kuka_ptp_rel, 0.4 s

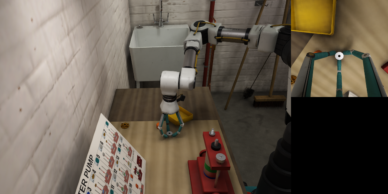R joints 91 36 -105 114 82 -77 -23, 528 -89 26, 0 0 -100, -21 98 0, 27, tips 0 -21 199, 17 10 200, -17 9 200. Torso joints 335. Camera 560 731 788, 7 -83 -56, -100 -5 -5

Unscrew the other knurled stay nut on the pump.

PTP_REL {A1 2.55, A2 0.32, A3 0.66, A4 0.76, A5 2.84, A6 -1.17, A7 0.28}
GRIP(39.8)
SET_thumb({thumb_x 0.0, thumb_y -5.9, thumb_z 0.3})
SET_index({index_x 5.1, index_y 2.2, index_z 0.1})
SET_middle({middle_x -6.6, middle_y 4.8, middle_z 0.3})
